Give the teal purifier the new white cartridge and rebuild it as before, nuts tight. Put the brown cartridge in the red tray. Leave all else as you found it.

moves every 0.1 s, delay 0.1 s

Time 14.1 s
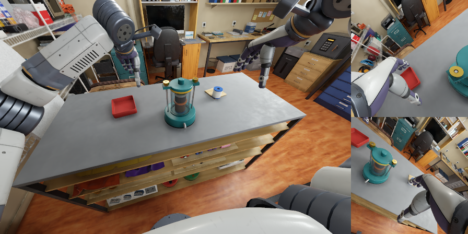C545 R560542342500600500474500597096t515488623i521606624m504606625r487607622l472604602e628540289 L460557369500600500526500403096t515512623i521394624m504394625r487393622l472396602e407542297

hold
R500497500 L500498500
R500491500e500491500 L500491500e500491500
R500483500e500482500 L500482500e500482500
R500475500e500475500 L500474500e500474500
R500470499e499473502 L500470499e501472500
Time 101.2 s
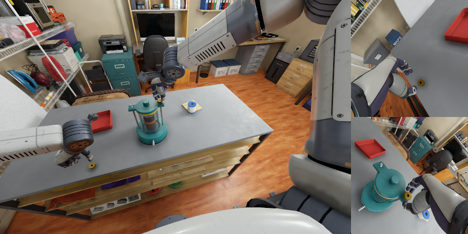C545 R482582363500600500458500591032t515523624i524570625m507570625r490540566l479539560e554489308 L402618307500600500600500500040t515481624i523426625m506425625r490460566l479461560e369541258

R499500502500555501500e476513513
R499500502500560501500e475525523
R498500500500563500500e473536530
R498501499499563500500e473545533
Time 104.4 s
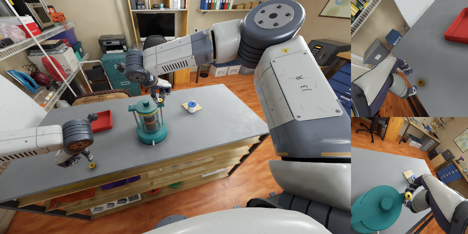C545 R481583363500600500530499595018t516530624i524562625m507563625r491540558l479540553e554514326 L402618307500600500600500500040t515481624i523426625m506425625r490460566l479461560e369541258

R502500500499438501500
R502500500500439501500r499501499l500501499e556517498
R502500500500443501500
R502500501500447501500
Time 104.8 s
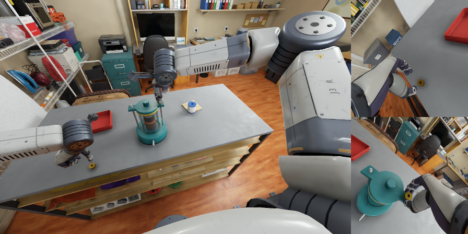C545 R482582363500600500453500588018t516531623i524562625m507563625r490541557l478541552e574519326 L402618307500600500600500500040t515481624i523426625m506425625r490460566l479461560e369541258

R502500501500451501500t500524491i498487495r500501499l500501499
R502500501500454501500
R501500501499456500500e509522504
R501500502499457500500
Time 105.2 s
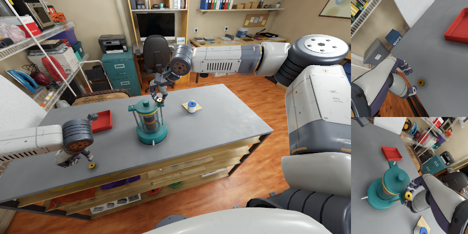C545 R482582363500600501410500544018t516531623i524562625m507563625r490542556l478542551e582529327 L402618307500600500600500500040t515481624i523426625m506425625r490460566l479461560e369541258

R501499502499456500500
R501500502499451500500e482528512
R501500502499446500500
R501500502499442500500
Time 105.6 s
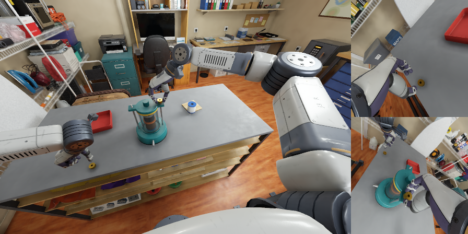C545 R482582363500600501401501483018t516530623i524562625m507563625r490542556l478542551e576538331 L402618307500600500600500500040t515481624i523426625m506425625r490460566l479461560e369541258

R501500502498439500500e444517513
R500500502498438500500
R500500502499439499500
R500499501499451499500e439498499
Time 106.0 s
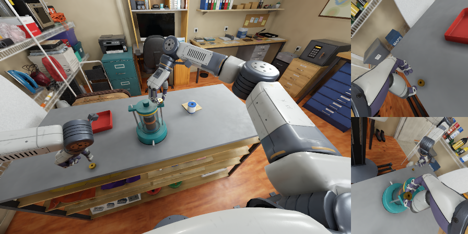C545 R482583364500600501444500417018t516531623i524562625m507564625r490542556l478542551e554544335 L402619307500600500600500500040t515481624i523426625m506425625r490460566l479461560e369541258

R500499501499464499500t499523491m499486494r500501500
R500499501499474499500
R500500501499477499500e469494494
R499500500500478499500e471484493
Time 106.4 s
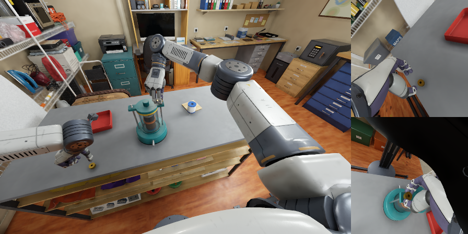C545 R482582364500600500482500402018t515531623i524562625m507564625r490543556l478542551e539542334 L401618307500600500600500500040t515481624i523426625m506425625r490460566l479461560e368541258

R499499501500482499500e476479491
R499499501500489500500
hold
hold
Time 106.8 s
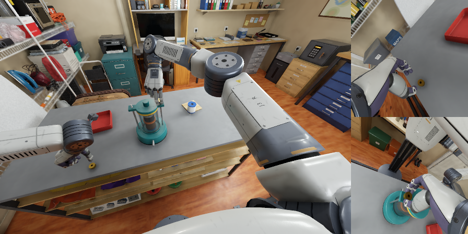C545 R482582364500600500499500400018t515530623i524562625m507564625r490543556l478542551e533537332 L402618307500600500600500500040t515481624i523426625m506425625r490460566l479461560e369541258

hold
R499498501500502499500t501519494i498490497m499489495
R499497501500503499500t500507498i499496499m499496498
R499497501500505500500t500499500i500501500m500501500
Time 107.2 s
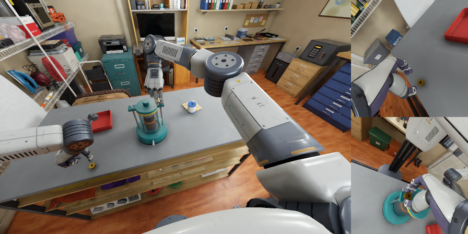C545 R482582364501600500498500400019t515530623i524563625m507564625r490543556l478542551e533537332 L401618307500600500600500500040t515481624i523426625m506425625r490460566l479461560e369541258

R500497500500510500500t500497500i500503500m500503500
R500498500500529500500t500495500i500504500m501504500e532493505
R500499500500548500500t500494501i500505500m500504500r500500503l500500502
R502500500499560500500i500506500r500499504l501498505
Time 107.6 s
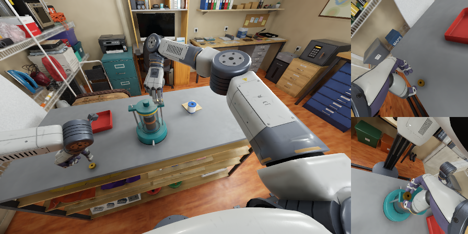C545 R482582364501600501466501406028t515526624i524567625m507569625r490543557l478542551e544535333 L402619307500600500600500500040t515481624i523426625m506425625r490460566l479461560e369541258

R502499500499563501500r500496505l500498503
R501499500499564501500i500502500r500498505l501498505
R500499499500563501500r500500504l500500503e561482487
R499499499500562501500i500499500r500501503
